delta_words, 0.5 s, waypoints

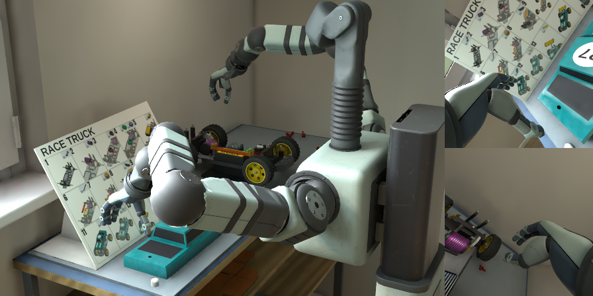R -11 551 1932, 1 99 16, -72 -10 68, 26, tips 13 20 104, 20 58 105, 5 59 105, -8 34 55. L -211 657 1295, 0 100 -1, 77 -1 -63, 81, tips 13 16 99, 17 -95 101, 4 -96 102, -11 -96 99. Base. Camera 772, 0 35 94, 100 1 0

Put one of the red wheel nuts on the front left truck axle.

R right 33 down 91 away 45 tipnear 8 cw 4 tipleft 1 close 2t500501500i500500500m500499500r500500500 L away 1t500500500i500500500m500499500r500500501 B500500500
